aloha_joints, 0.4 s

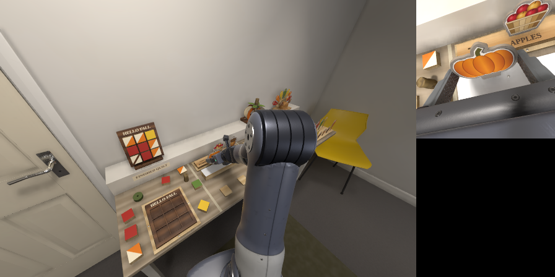R joints 18 26 106 77 25 -101, 561 -60 118, 70 22 -68, 30 -95 0, 94. Torso joints 419. Base. Camera 25 130 664, 78 -21 -59, -26 -96 0
[0.306, 0.454, 1.857, 1.351, 0.445, -1.771, 0.85, 0.419, 0.000, 0.000, 0.000]

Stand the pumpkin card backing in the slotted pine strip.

[0.159, 0.604, 1.762, 1.893, 0.388, -2.195, 0.76, 0.419, 0.000, 0.000, 0.000]
